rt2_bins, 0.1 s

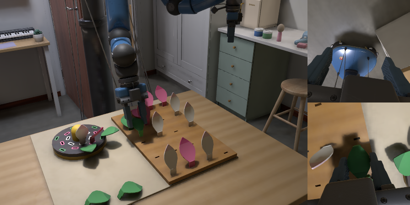R 255 -645 73, 20 -25 -95, -81 -59 -1, 41. L 572 22 190, 0 0 -100, 0 -100 0, 94. Base. Camera 488 -1477 581, -18 87 -45, 98 19 -3

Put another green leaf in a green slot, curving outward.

0 115 136 132 132 129 103 156 128 128 128 128 128 128 0 128 128 128
